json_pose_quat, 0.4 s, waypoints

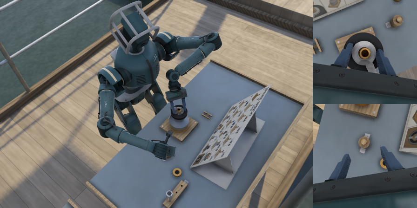R 518 -238 158, -30 40 -87, 81 59 -1, 70. L 385 -9 167, 45 -21 -87, -43 -90 0, 54. Base. Camera 1083 -711 1458, -50 39 -78, 67 74 -7
{"right": {"position": [0.518, -0.238, 0.158], "rotation": [0.232, -0.438, -0.861, -0.114], "gripper": 0.070}, "left": {"position": [0.385, -0.009, 0.167], "rotation": [0.056, 0.943, -0.212, 0.251], "gripper": 0.054}, "base": [0.000, 0.000, 0.000]}

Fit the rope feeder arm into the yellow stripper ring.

{"right": {"position": [0.518, -0.239, 0.159], "rotation": [0.232, -0.441, -0.859, -0.115]}, "left": {"rotation": [0.059, 0.942, -0.215, 0.250], "gripper": 0.065}, "base": [-0.001, 0.000, 0.000]}
